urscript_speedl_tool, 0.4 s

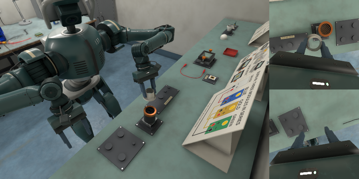R -222 513 322, 22 94 -25, -73 -1 -69, 69. L 55 522 567, 20 92 -33, -86 1 -51, 44. Base. Camera 671, -2 66 75, 100 3 0

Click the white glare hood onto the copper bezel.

speedl(in_tool([0.000, 0.000, 0.000, 0.00, 0.00, 0.00]), a=5) # right
rq_move(94) # right
speedl(in_tool([-0.006, 0.075, 0.014, -0.05, -0.01, 0.18]), a=5) # left
rq_move(168) # left
set_base([0.000, 0.000, 0.000])
